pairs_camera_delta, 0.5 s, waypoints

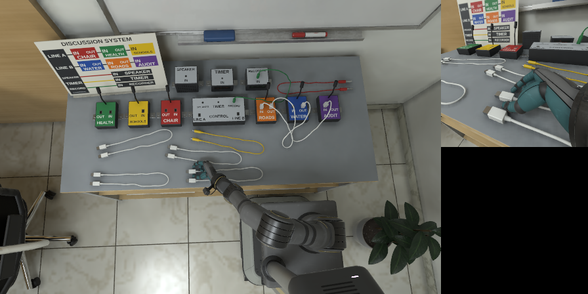R -105 98 1279, -75 17 64, -3 -97 23, 15, tips 13 20 105, 13 59 106, 5 37 62. Base. Camera 1280, 2 -23 -97

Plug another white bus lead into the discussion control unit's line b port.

position x=+0 y=+0 z=+0 grip=-15 thumb thumb_x=+0 thumb_y=+12 thumb_z=-1 index index_x=+1 index_y=-11 index_z=+0 middle middle_x=+0 middle_y=+0 middle_z=+0 | base forward=+0 left=+0 turn_left=+0.0
